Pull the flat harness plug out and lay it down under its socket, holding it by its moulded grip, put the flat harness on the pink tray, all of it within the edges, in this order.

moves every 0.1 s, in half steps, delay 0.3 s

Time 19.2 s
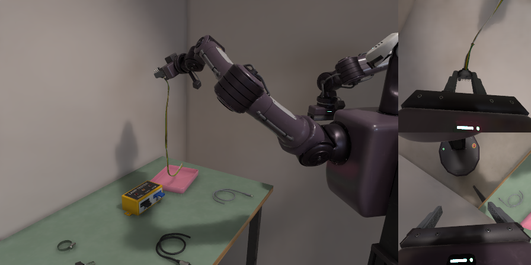C518 R612595516500600500402500482110e690507503 L460540544435531569440536428032e522532423

hold
hold
hold
L504510502496504504500
L505524509488508508500e500498506
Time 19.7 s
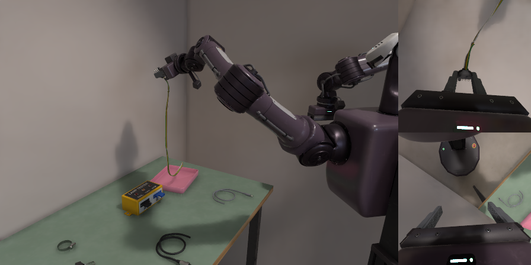C518 R612595516500600500402500482110e690507503 L460540544435531569440536428032e522532424

L506538519484512512500e498496513
L507546529481516515500e492498518
L508554539478520515500e487500528
L507556546478522515500e488498538
L508554553478524517500
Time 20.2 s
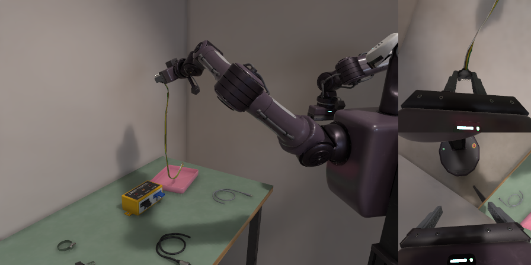C518 R612595516500600500402500482110e690507503 L460548548439534571432522431032e521531426

L510550553478524517500
L518544552481524518500
L523538549481526518500
L531534545482526516500
L538530541484526518500e504488540
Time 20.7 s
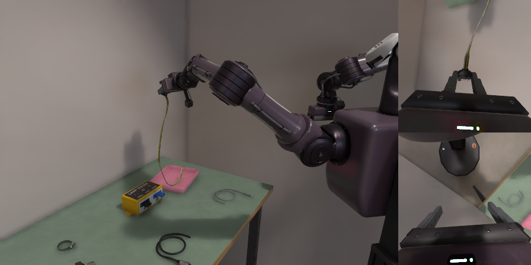C518 R612595516500600500402500482110e690507502 L462563563449541576416497445032e518530437

L545528532482526519500
L551526523484526518500
L556526511484526518500
L557528500484526518500
L554532485482526516500e510488496
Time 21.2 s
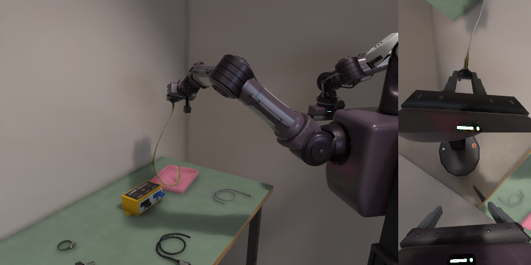C518 R612595516500600500402500482110e690507502 L472572573461547579408474470032e520528446

L554536473481526515500e510488488
L546544452481526515500e508494473
L535552435481526512500e507500461
L519558426481524509500e506502459
L505562425483522508500e504504466
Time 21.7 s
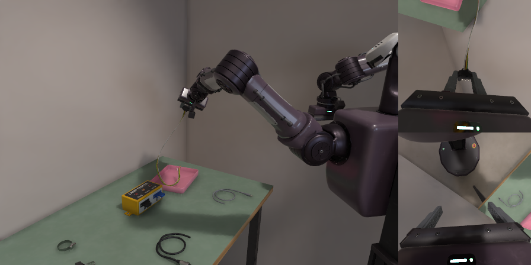C518 R612595516500600500402500482110e690507503 L485581570472554579409459496032e522525444

L490572436480524508500e496508484
L479580451480524508500e488512508
L471586472479526506500e479516533
L466588490479526506500e469524552
L469592501479526506500e466530566
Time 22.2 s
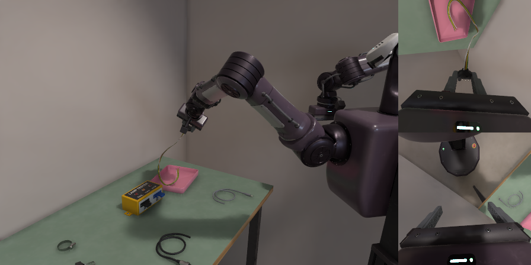C518 R612595516500600500402500482110e690507503 L487599552484566573415453524032e523526433

L473592506479526503500e467536574
L476592509480526502500e470542579
L480592510480526502500
L486594508479526500500
L488594508479526500500
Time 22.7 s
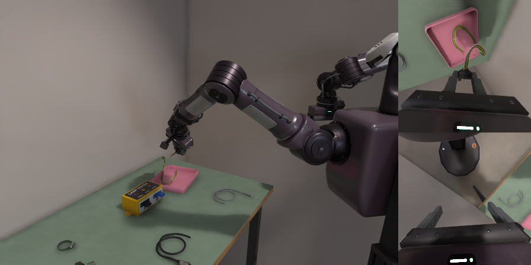C518 R612595516500600500402500482110e690506503 L477627552500581559429458557032e514534452

L493586504482524498500
L496576501483522496500
L499558499486518497500
L503538497490512498500
L504516496
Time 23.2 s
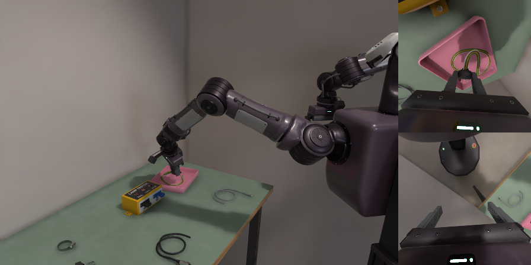C518 R612595516500600500402500482110e690506503 L474650554513590543443471577032e511546469

L503502497
L503496497500500500500
hold
hold
hold
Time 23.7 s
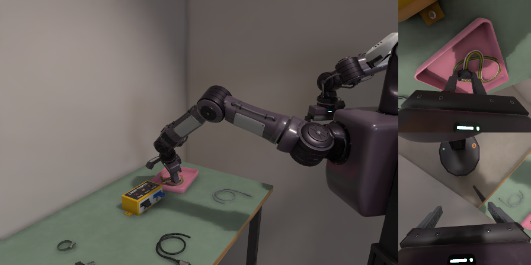C518 R612595516500600500402500482110e690506503 L474658554517592536449477583032e511553477

hold
L501496499
hold
L501496499
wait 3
L503496497500500500518
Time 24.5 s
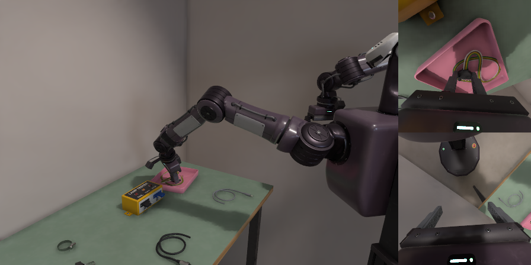C518 R612595516500600500402500482110e690506503 L473658554517592536449477583032e511554477

hold
hold
hold
hold
hold
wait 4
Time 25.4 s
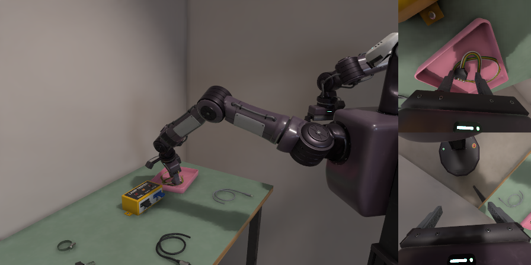C518 R612595516500600500402500482110e690506503 L473658554517592536449477583050e511553477

L501486499
L501462499
L504438499
L504420499
L503418497
L503426497
L503448497
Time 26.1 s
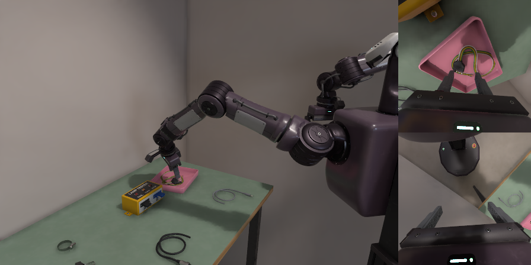C518 R612595516500600500402500482110e690506503 L473646554517592536449477583050e513547474

hold
L501494499
hold
hold
hold
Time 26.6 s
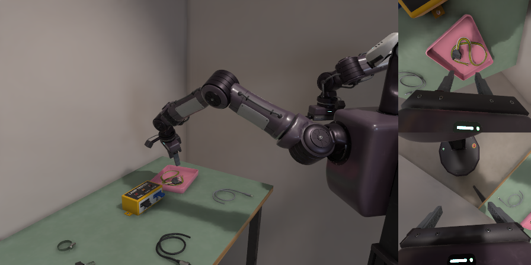C518 R612595516500600500402500482110e690506503 L473635554517592536449477583050e515541472

hold
hold
hold
hold
hold
hold
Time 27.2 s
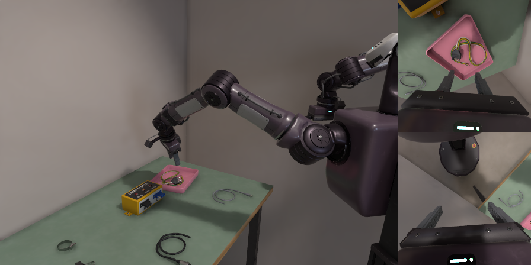C518 R612595516500600500402500482110e690506503 L473635554517592536449477583050e515541472

hold
hold
hold
hold
hold
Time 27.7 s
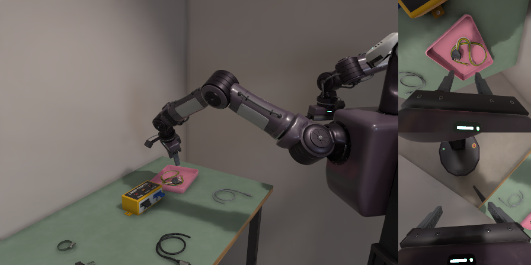C518 R612595516500600500402500482110e690506503 L473635554517592536449477583050e515541472

done
